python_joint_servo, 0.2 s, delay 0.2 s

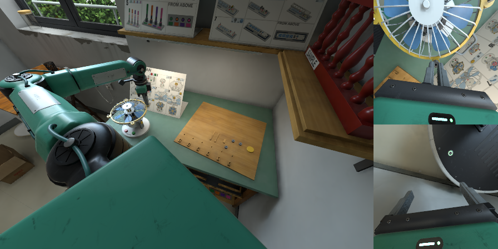R joints -52 10 -5 79 8 -26 44, -81 -305 435, 0 1 -100, 64 77 1, 110. L joints 100 103 -107 102 -94 83 143, 368 671 972, 1 0 -100, 59 81 1, 9. Torso joints 681. Base. Head 46 49. Camera 104 59 1470, 46 47 -75, 72 -70 0
right.servo_j([-0.907, 0.182, -0.081, 1.378, 0.135, -0.459, 0.762])
right.gripper.move(0.110)
left.servo_j([1.743, 1.802, -1.861, 1.781, -1.639, 1.453, 2.500])
left.gripper.move(0.009)
torso.move(0.681)
base.move(0.000, 0.000, 0.000)
head.move(0.800, 0.848)

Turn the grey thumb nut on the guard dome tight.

right.servo_j([-0.899, 0.180, -0.083, 1.365, 0.135, -0.453, 0.761])
left.servo_j([1.793, 1.802, -1.929, 1.774, -1.654, 1.437, 2.830])
torso.move(0.685)
head.move(0.799, 0.849)
